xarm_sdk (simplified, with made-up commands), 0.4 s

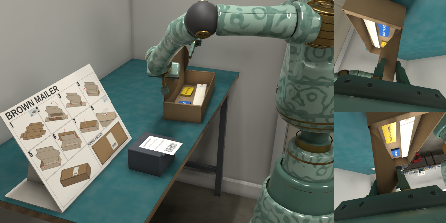R 569 -272 167, -5 82 -57, -100 -6 0, 34. L 551 32 172, 11 -81 -58, 99 13 0, 28. Base. Camera 125 1339 688, 28 -86 -43, -95 -31 1
right.set_servo_cartesian([569.3, -271.8, 167.3, -179.5, 55.3, -86.2])
right.set_gripper_position(266)
left.set_servo_cartesian([550.8, 31.9, 172.0, -179.9, 54.7, 97.6])
left.set_gripper_position(215)
base.move(0.0, 0.0, 0.0)

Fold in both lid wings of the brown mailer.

right.set_servo_cartesian([569.1, -270.9, 166.4, -179.9, 55.1, -86.6])
right.set_gripper_position(257)
left.set_servo_cartesian([552.7, 1.7, 171.3, -180.1, 54.5, 94.6])
left.set_gripper_position(79)
